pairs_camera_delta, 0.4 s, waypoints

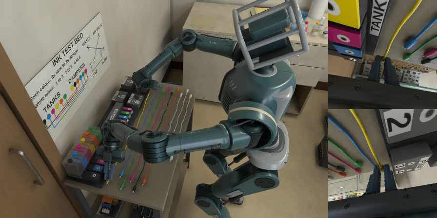R -69 -126 1457, 24 9 97, -94 -22 25, 10. L -228 280 1069, -11 99 8, 98 13 -17, 10. Base. Camera 986, -3 -71 -71

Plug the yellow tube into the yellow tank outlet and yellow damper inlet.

R: position x=-39 y=-77 z=-94 rotation rx=-15.6 ry=+7.0 rz=+19.2 grip=-9 | L: position x=-21 y=-71 z=-65 rotation rx=+17.6 ry=-10.5 rz=-12.7 grip=-10 | base forward=+0 left=+0 turn_left=+0.0
